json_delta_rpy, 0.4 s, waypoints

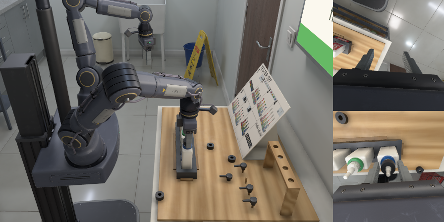R 457 -173 165, 0 0 -100, -6 -100 0, 42. L 320 328 295, 0 0 -100, -23 97 0, 67. Base. Camera 292 -1119 907, 7 84 -53, 100 -9 0

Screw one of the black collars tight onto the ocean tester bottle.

{"right": {"position": {"x": 0.0, "y": 0.5, "z": 0.4}, "rotation": {"roll": 0.0, "pitch": 0.0, "yaw": -0.1}, "grip": 0.18}, "base": {"forward": 0.1, "left": 0.0, "turn_left": 0.0}}
